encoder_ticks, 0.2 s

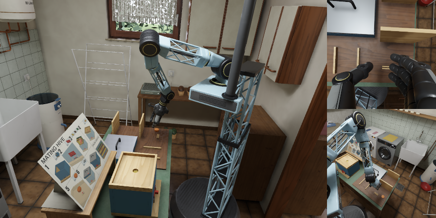R joints -49 70 -31 136 -33 -48 130, 493 133 177, 29 14 -95, 50 -87 2, 44, tips 0 -35 176, 30 32 178, 0 32 178, -30 32 178. Torso joints 831. Camera -323 1296 1012, 48 -76 -45, -83 -56 6
1490,2847,1693,3591,1670,1503,3529,44,0,-35,176,30,32,178,0,32,178,-30,32,178,831

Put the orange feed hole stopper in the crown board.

1548,2904,1674,3570,1665,1444,3492,43,0,-35,176,30,32,178,0,32,178,-30,32,178,831
